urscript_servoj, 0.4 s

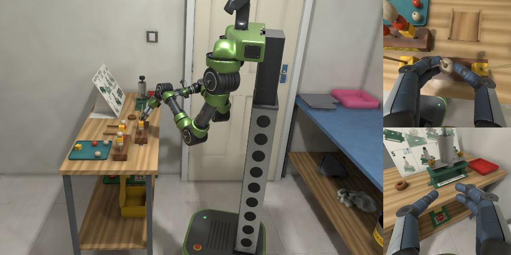R joints 61 7 101 77 -99 29, 502 -555 121, 93 -14 -34, -15 -99 0, 32, tips 0 -26 146, 12 24 147, -12 24 147. L joints -45 22 99 -6 -76 134, 561 -139 115, 53 25 -81, 26 -96 -13, 22, tips 0 20 145, 12 -18 146, -12 -19 147. Torso joints 554. Base. Camera -45 1581 904, 16 -89 -42, -98 -20 4
servoj([1.0713, 0.1299, 1.7566, 1.3388, -1.7268, 0.5132]) # right
rq_move(190) # right
set_thumb([0.000, -0.026, 0.146]) # right
set_index([0.012, 0.024, 0.147]) # right
set_middle([-0.012, 0.024, 0.147]) # right
servoj([-0.7890, 0.3823, 1.7318, -0.1070, -1.3282, 2.3415]) # left
rq_move(212) # left
set_thumb([0.000, 0.020, 0.145]) # left
set_index([0.012, -0.018, 0.146]) # left
set_middle([-0.012, -0.019, 0.147]) # left
set_torso([0.554])
set_base([0.000, 0.000, 0.0000])

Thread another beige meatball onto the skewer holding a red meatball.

rq_move(201) # left
set_thumb([0.000, 0.024, 0.145]) # left
set_index([0.012, -0.022, 0.146]) # left
set_middle([-0.012, -0.022, 0.147]) # left
set_base([0.000, 0.000, -0.0003])
